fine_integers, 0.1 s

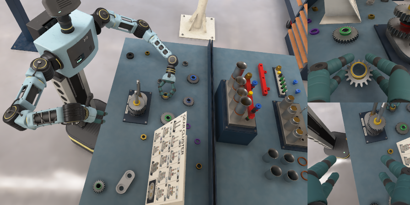R 422 -289 1164, -10 50 -86, 98 19 -1, 79, tips 19 -48 131, 19 48 131, -19 48 131, -19 -48 131. L 583 155 904, 24 -83 -50, -96 -28 0, 18, tips 19 19 129, 19 -15 128, -19 -31 131, -19 32 131. Base. Camera 908 -652 2113, -25 49 -83, 87 49 3
42181,-28934,116417,-17153,-20711,-4626,7936,1864,-4798,13105,1857,4758,13107,-1857,4784,13125,-1857,-4766,13131,58266,15452,90377,18410,-13793,10554,1807,1863,1880,12870,1857,-1547,12792,-1857,-3148,13078,-1857,3205,13103,0,0,0

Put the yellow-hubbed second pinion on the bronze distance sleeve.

42072,-28929,116462,-17159,-20724,-4636,7965,1864,-4813,13104,1857,4792,13104,-1857,4819,13122,-1857,-4794,13129,57466,14861,96710,18377,-13802,10582,1789,1864,1873,12873,1857,-1451,12740,-1857,-1485,12693,-1857,1500,12779,-13,-3,-3
